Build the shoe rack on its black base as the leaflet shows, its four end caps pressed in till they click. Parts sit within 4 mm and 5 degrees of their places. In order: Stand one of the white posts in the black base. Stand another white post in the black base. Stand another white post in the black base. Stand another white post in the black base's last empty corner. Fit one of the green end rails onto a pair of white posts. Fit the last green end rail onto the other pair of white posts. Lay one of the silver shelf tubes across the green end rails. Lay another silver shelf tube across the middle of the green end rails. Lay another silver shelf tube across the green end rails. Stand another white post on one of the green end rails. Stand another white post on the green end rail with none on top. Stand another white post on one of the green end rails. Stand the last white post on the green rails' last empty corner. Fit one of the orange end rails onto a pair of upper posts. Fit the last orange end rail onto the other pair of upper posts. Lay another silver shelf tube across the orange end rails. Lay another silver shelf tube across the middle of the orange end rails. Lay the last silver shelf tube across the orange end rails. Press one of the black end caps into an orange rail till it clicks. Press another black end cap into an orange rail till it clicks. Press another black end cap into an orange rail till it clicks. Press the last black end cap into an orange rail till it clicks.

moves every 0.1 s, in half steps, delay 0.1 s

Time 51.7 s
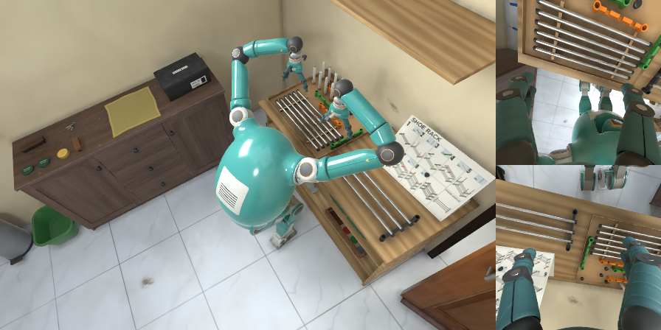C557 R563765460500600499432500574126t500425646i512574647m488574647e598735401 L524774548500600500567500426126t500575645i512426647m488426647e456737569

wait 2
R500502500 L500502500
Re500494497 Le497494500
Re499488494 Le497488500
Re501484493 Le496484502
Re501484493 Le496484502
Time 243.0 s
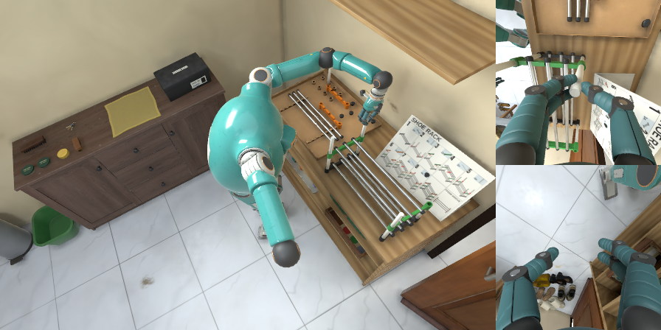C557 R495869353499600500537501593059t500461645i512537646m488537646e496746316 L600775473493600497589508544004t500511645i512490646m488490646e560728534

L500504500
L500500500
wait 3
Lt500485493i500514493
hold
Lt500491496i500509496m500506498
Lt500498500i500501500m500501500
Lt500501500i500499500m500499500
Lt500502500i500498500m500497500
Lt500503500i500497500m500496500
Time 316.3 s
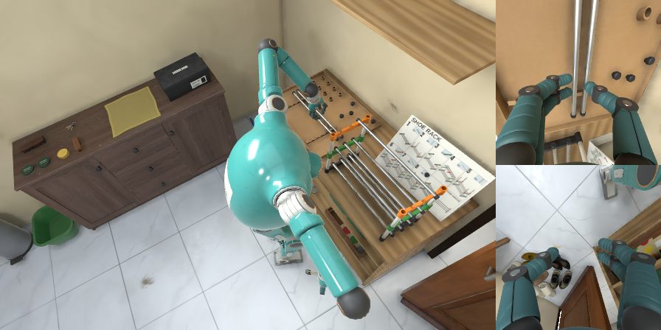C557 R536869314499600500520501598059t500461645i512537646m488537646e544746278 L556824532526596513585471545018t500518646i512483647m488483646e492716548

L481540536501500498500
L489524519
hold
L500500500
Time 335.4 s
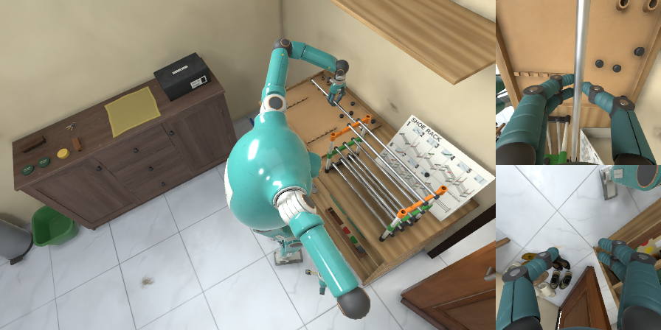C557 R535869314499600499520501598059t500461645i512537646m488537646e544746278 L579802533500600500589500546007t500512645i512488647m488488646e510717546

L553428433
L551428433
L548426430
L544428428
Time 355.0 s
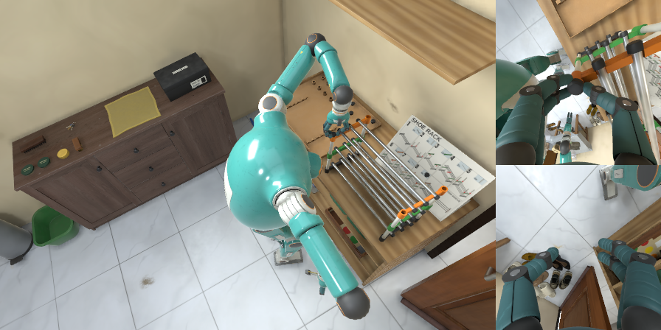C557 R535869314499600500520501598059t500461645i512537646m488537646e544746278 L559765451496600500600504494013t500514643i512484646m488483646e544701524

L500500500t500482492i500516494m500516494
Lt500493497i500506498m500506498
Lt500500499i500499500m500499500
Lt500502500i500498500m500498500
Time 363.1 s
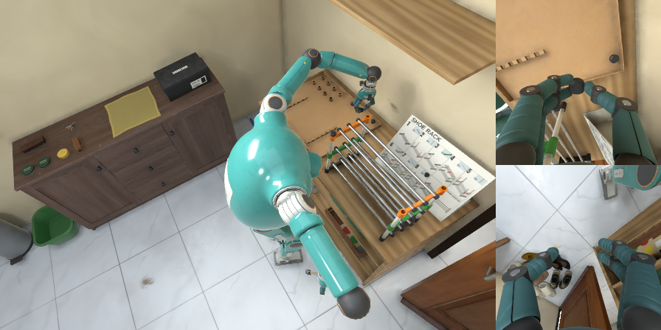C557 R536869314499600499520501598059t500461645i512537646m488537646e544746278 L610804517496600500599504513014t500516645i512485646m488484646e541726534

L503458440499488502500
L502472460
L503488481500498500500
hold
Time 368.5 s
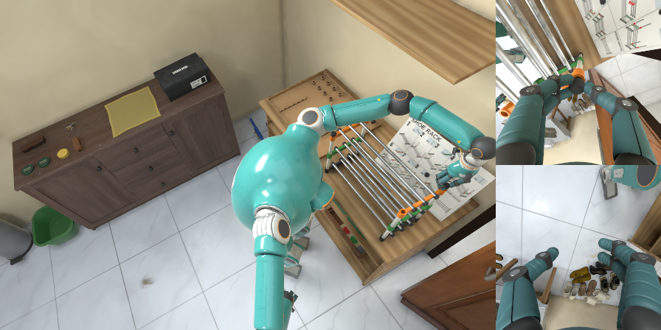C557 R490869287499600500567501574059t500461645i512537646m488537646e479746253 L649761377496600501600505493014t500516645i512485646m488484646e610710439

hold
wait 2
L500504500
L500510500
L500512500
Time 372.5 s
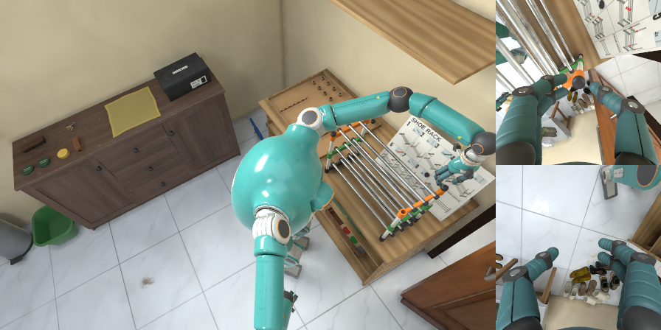C557 R490869287499600500567501574059t500461645i512537646m488537646e479746253 L649756380496600500600504494033t500526646i512476647m488476646e609707441

L491492602500476500500
L490504606500470500500
L491514604502464501500
L491524602500462503500
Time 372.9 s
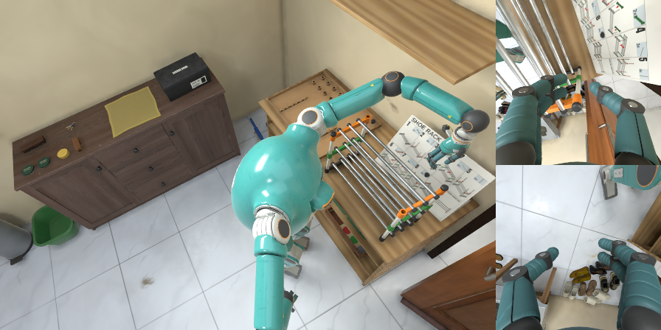C557 R490869287499600500567501574059t500461645i512537646m488537646e479746253 L647754400497600499599503510033t500526646i512476647m488475646e606706461

L491534599500462503500
L489542595500464500500
L489552592500464500500
L488558586500462500500
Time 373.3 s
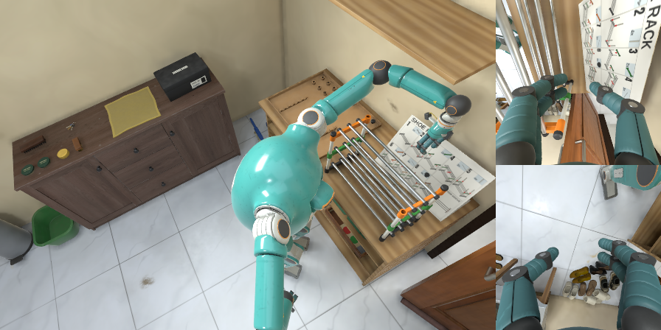C557 R490869287499600500567501574059t500461645i512537646m488537646e479746253 L645760421496600498593504537033t500526646i512476647m488475646e600708480

L488562584502462501500
L485564581502462501500
L483564580500464500500
L481560583500464500500
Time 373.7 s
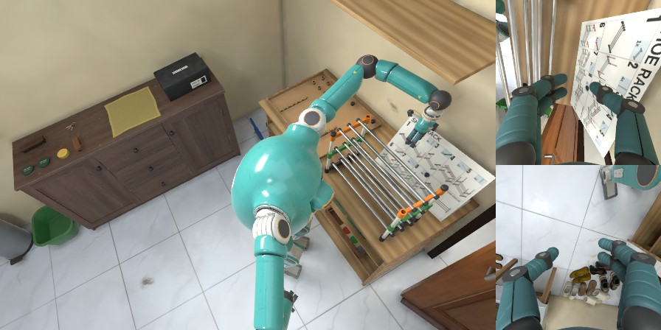C557 R490869287499600500567501574059t500461645i512537646m488537646e479746253 L642773439496600498579504562033t500526646i512476647m488475646e591712494

L480556587500462500500
L480550590500462500500
L483548590500464500500
L486550592500464500500
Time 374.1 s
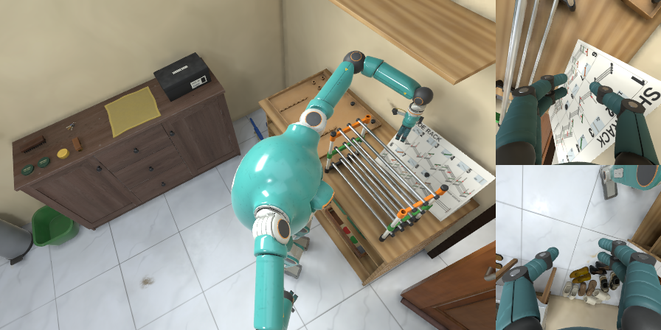C557 R490869287499600500567501574059t500461645i512537646m488537646e479746253 L638785458497600497559504581033t500526646i512476647m488475646e580713504

L490552590500462500500
L493552590500462500500
L494552589500464500500
L494554589502464501500
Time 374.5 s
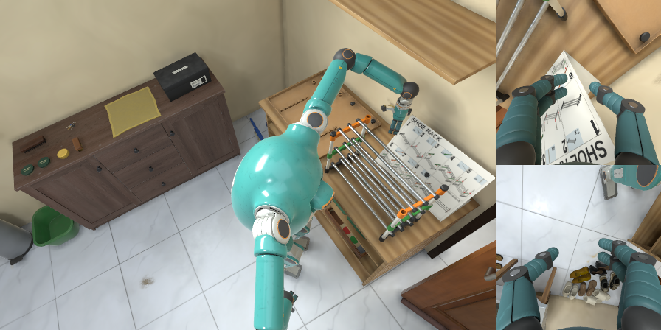C557 R490869287499600500567501574059t500461645i512537646m488537646e479746253 L635796477498600496534504594033t500526646i512476647m488475646e572713510

L496556590503462500500
L497558588501462498500
L497558588500462500500
L497558586500464500500
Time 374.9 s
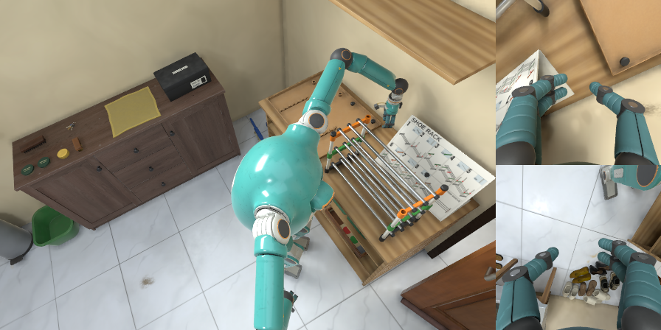C557 R490869287499600500567501574059t500461645i512537646m488537646e479746253 L634808497499600496507504600033t500526646i512476647m488475646e570714512

L498558587501464498500
L499558585501466498500
L498552574500474500500e525522489
L500542560500482500500
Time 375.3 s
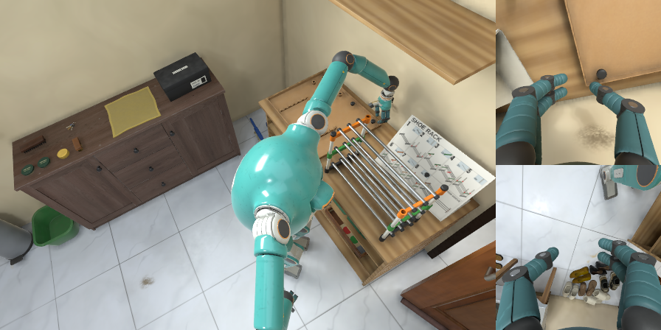C557 R490869287499600500567501574059t500461645i512537646m488537646e479746253 L634821515500600496480504598033t500526646i512476647m488475646e573718511

L502534551501486498500
L499532546503490500500
L498520527500494500500
L501506508500498500500
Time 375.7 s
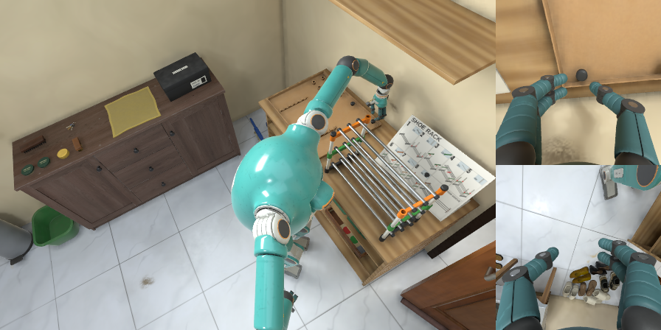C557 R490869287499600500567501574059t500461645i512537646m488537646e479746253 L633829527501600497469503595033t500526646i512476647m488475646e578724509

hold
hold
hold
hold
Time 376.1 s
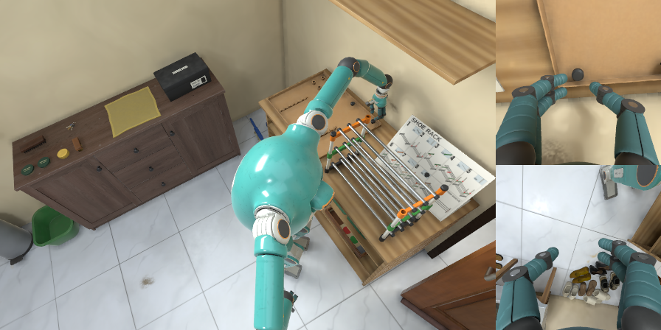C557 R490869287499600500567501574059t500461645i512537646m488537646e479746253 L633830528501600497468503595033t500526646i512476647m488475646e578725509

hold
L498520499
L498538499498500499500t500499500
L498544499t500496499i500503499m500503499
L500540500t500499500i500501500m500501500
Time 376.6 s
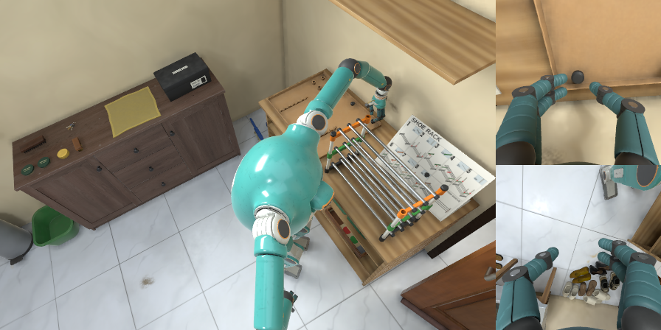C557 R490869287499600500567501574059t500461645i512537646m488537646e479746253 L633834528501600496468504595033t500525646i512476647m488475646e580727508

L501534498
L500526500
L500514500
hold
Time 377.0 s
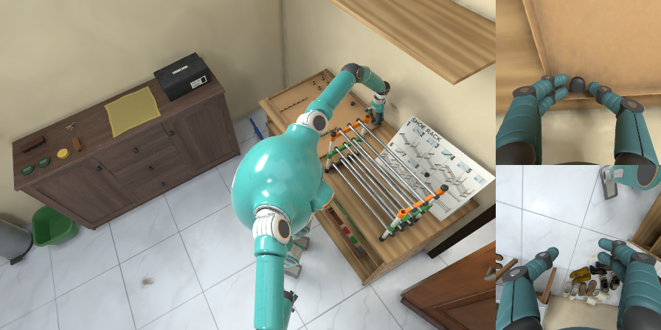C557 R490869287499600500567501574059t500461645i512537646m488537646e479746253 L633841528501600496468504595030t500524645i512477647m488476646e582732507

hold
Lt500496500i500504500m500504500
Lt500495500i500505500
Lt500495500i500505500m500504500
Lt500495500i500505500m500504500
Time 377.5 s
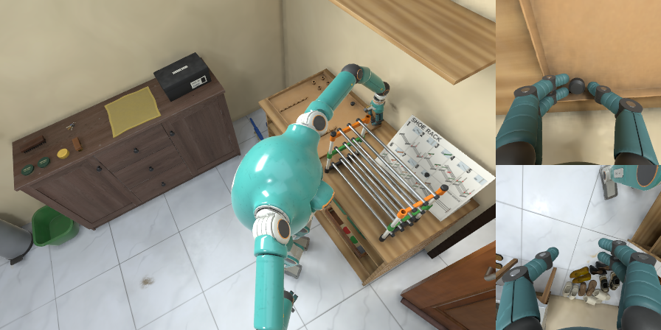C557 R490869287499600500567501574059t500461645i512537646m488537646e479746253 L633841528501600496468504595026t500522645i512479647m488479646e582732507

Lt500495500i500505500m500504500
Lt500495500i500505500m500504500
L500502500t500499500i500501500m500501500
Lt500490496i500508497m500507498
Lt500480490i500515493m500514494
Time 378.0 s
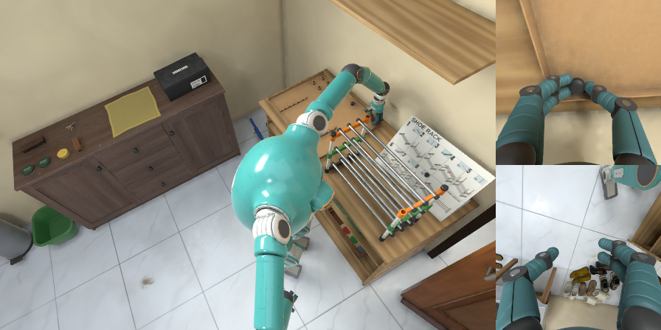C557 R490869287499600500567501574059t500461645i512537646m488537646e479746253 L633841528501600496468504595018t500517646i512483647m488482647e582732507

Lt500474486i500520491m500520492
hold
Li500520492m500520492
Lt500476488
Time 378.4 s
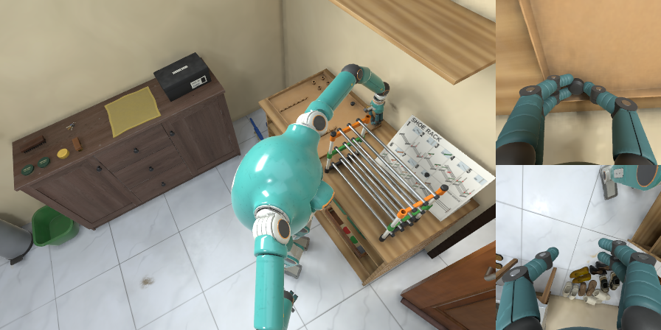C557 R490869287499600500567501574059t500461645i512537646m488537646e479746253 L633842528501600496468504595014t500515644i512485646m488483646e582733507

hold
hold
L500476500
L500448500500502500500
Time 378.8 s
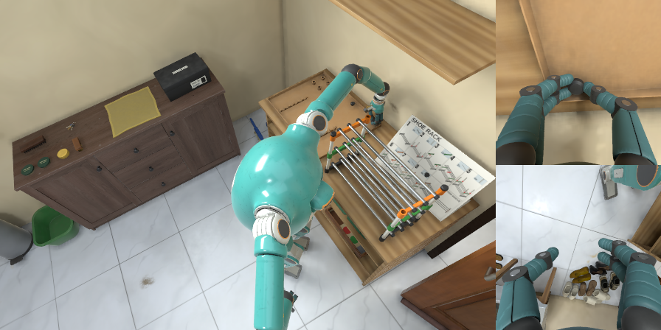C557 R490869287499600500567501574059t500461645i512537646m488537646e479746253 L633842528501600496468504595014t500515644i512485646m488483646e582733507

L500418497500508500500
L495406493500516500500
L495408491500526500500
L492418488499534502500
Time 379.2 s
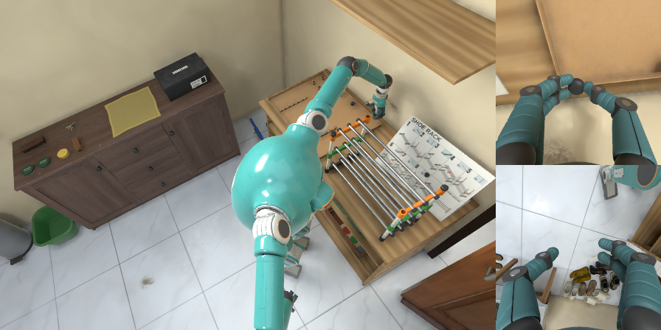C557 R490869287499600500567501574059t500461645i512537646m488537646e479746253 L633826527501600496474504597014t500515644i512485646m488483646e576722510

L492428485499538502500
L488436483500538500500
L487440479500538500500
L485442474499538502500
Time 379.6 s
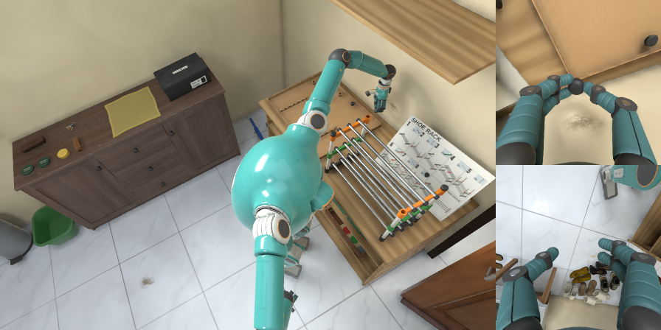C557 R490869287499600500567501574059t500461645i512537646m488537646e479746253 L631810524500600496500504600014t500515644i512485646m488483646e567715513

L485444472499538502500
L482446469500540500500
L478448466500540500500e463488511
L478450464499538502500e465494510
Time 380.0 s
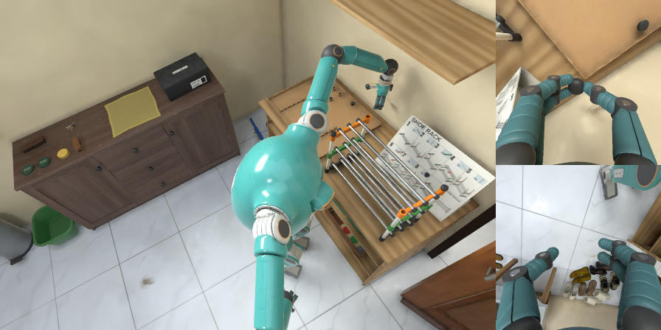C557 R490869287499600500567501574059t500461645i512537646m488537646e479746253 L628798518499600496529504596014t500515644i512485646m488483646e560710515

L478452461499538502500
L476456460500538500500
L475456458500538500500
L473458457499538502500
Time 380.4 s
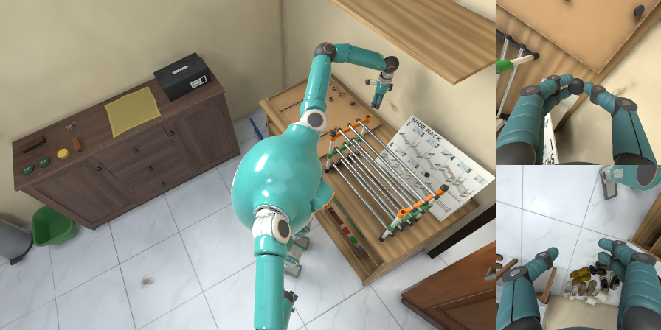C557 R490869287499600500567501574059t500461645i512537646m488537646e479746253 L623788510498600497555504583014t500515644i512485646m488483646e552708517

L475460455499538502500
L476458457500538500500
L476456457500540500500
L478456458499540502500
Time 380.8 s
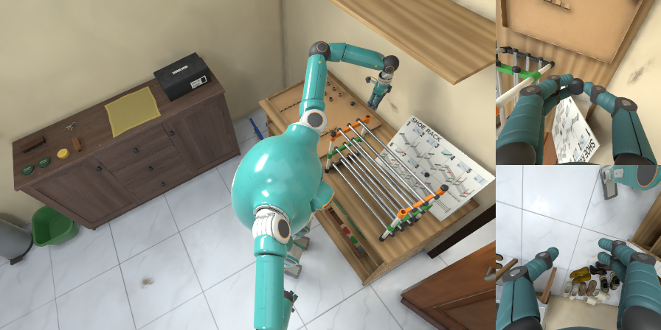C557 R490869287499600500567501574059t500461645i512537646m488537646e479746253 L617779500497600497576504564014t500515644i512485646m488483646e547707517

L480454458499538502500
L482452459499538502500
L479450462499538502500e495506503
L478452461500538500500e497508503
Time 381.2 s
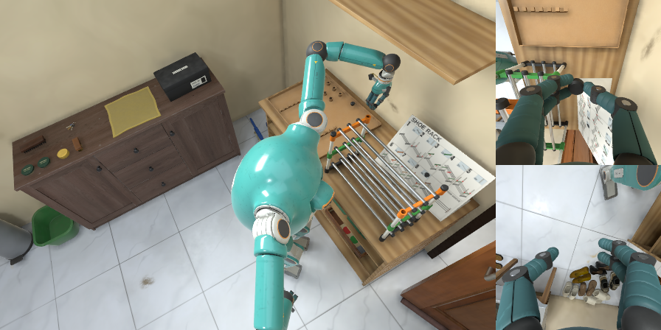C557 R490869287499600500567501574059t500461645i512537646m488537646e479746253 L613769491496600498592505540014t500515644i512485646m488483646e545706518

L475454461500538500500
L472458459499538502500
L467464455499536502500
L464472449500532500500
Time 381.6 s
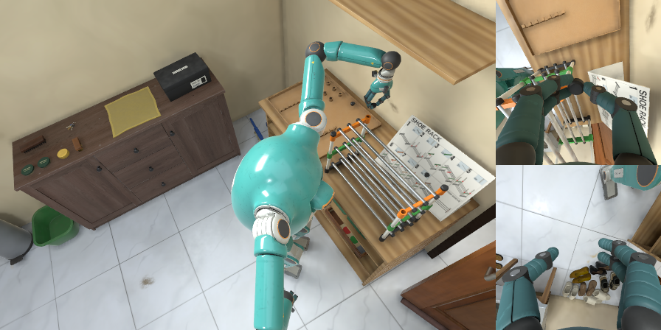C557 R490869287499600500567501574059t500461645i512537646m488537646e479746253 L607759483495600499599505512014t500515644i512485646m488483646e544707518

L470486454500522500500t500477489i500520491m500521491
L480498465499514502500
L491502482
hold
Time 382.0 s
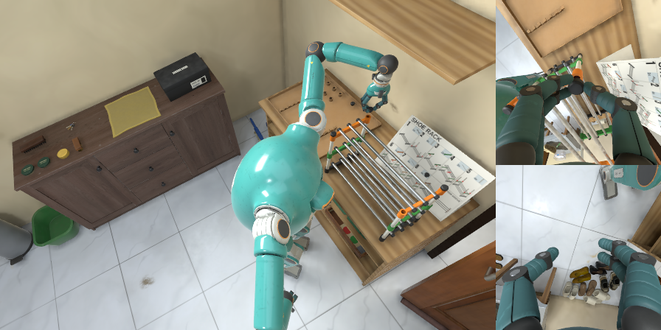C557 R490869287499600500567501574059t500461645i512537646m488537646e479746253 L601755474495600500600505494014t500515645i512485646m488483646e544707518

L500500500
hold
hold
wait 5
Le495490496
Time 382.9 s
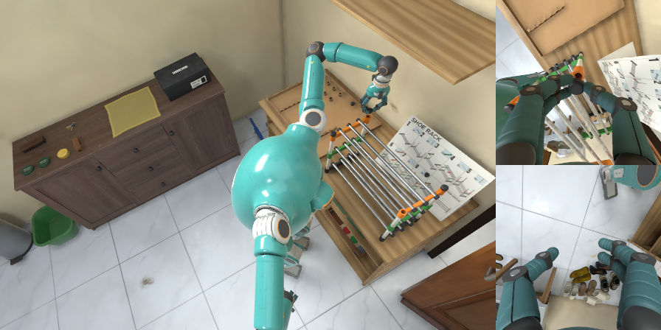C557 R490869287499600500567501574059t500461645i512537646m488537646e479746253 L601755473495600500600505494014t500515645i512485646m488483646e545707518

Le491478492
Le489474491
Le489472491
Le489470488
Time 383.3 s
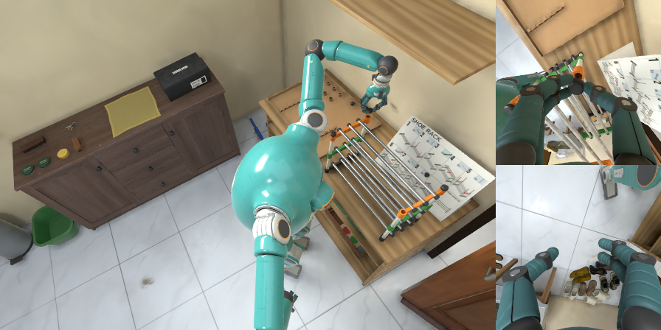C557 R490869287499600500567501574059t500461645i512537646m488537646e479746253 L601755473495600500600505494014t500515645i512485646m488483646e543703517

Le487470487
Le489470485
L500498500e488468483
Le488464480
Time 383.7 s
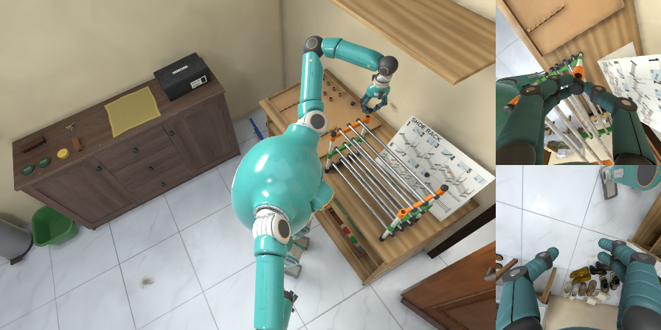C557 R490869287499600500567501574059t500461645i512537646m488537646e479746253 L601755473495600500600505494014t500515645i512485646m488483646e541697514

Le488464477
Le488468480
hold
hold
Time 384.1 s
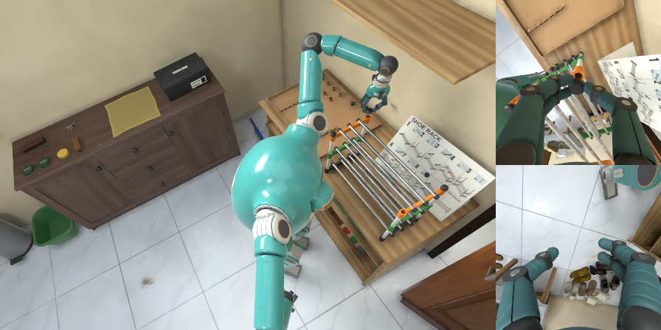C557 R490869287499600500567501574059t500461645i512537646m488537646e479746253 L601755473495600500600505494014t500515645i512485646m488483646e539690509

hold
L501514498
L501528496
L500530497
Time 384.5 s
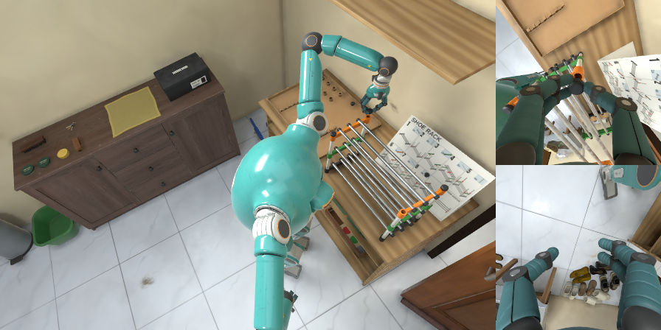C557 R490869287499600500567501574059t500461645i512537646m488537646e479746253 L601757473495600499600505494014t500515645i512485646m488483646e539689509

L500522500
L500512500
hold
hold
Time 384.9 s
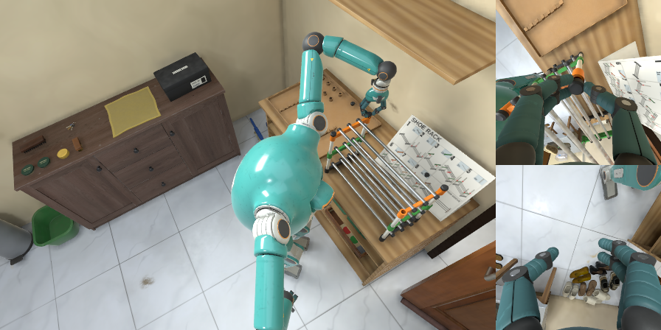C557 R490869287499600500567501574059t500461645i512537646m488537646e479746253 L601761473495600499600505494014t500515645i512485646m488483646e540690509

L500500500
hold
L500504500
L500510500
L499512502
L499512502
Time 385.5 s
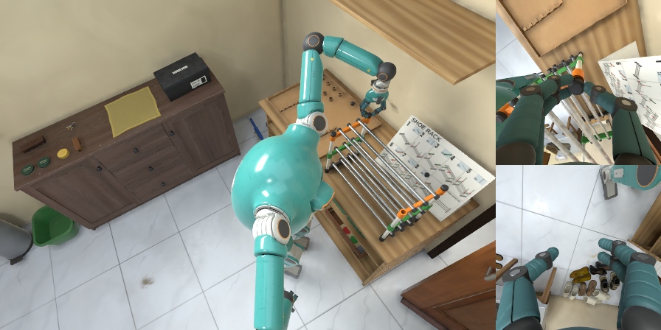C557 R490869287499600500567501574059t500461645i512537646m488537646e479746253 L601762473495600499600505494014t500515645i512485646m488483646e540690509

L500500500
L500498500
hold
hold
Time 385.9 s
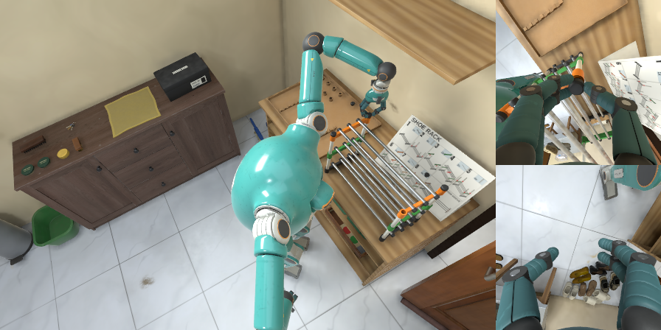C557 R490869287499600500567501574059t500461645i512537646m488537646e479746253 L601762473495600499600505494014t500515645i512485646m488483646e540690509

hold
hold
L502488501
L500476503
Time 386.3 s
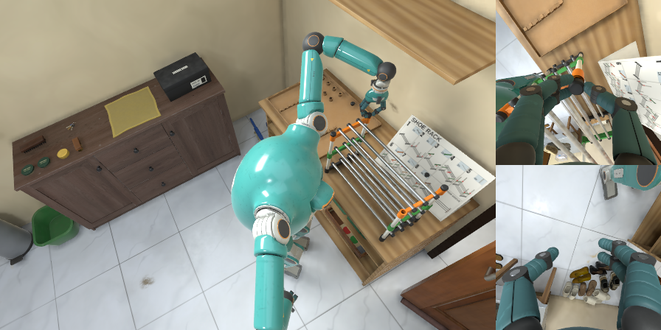C557 R490869287499600500567501574059t500461645i512537646m488537646e479746253 L601762473495600499600505494014t500515645i512485646m488483646e540690509

L499472502
L498476499
hold
hold
